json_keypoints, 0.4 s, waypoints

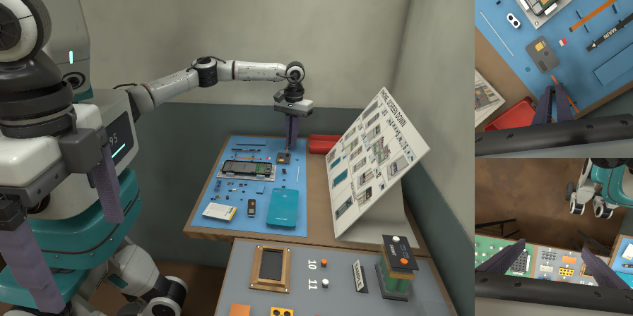R 292 -330 285, 0 0 -100, 0 100 0, 128. L 552 494 34, 0 1 -100, -87 49 0, 9. Base. Camera 522 -583 568, -14 86 -49, 99 14 -3
{"right": {"points": [292.3, -330.1, 405.5, 292.1, -404.1, 285.4, 292.3, -256.1, 285.5]}, "left": {"points": [551.9, 493.2, 154.3, 539.2, 501.2, 34.3, 565.0, 486.9, 34.3]}, "base": [0.0, 0.0, 0.000]}

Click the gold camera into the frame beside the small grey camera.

{"right": {"points": [292.0, -330.3, 405.3, 292.0, -404.3, 285.3, 292.1, -256.3, 285.4]}, "left": {"points": [502.7, 382.1, 163.4, 488.3, 385.0, 43.4, 516.8, 379.6, 43.4]}}
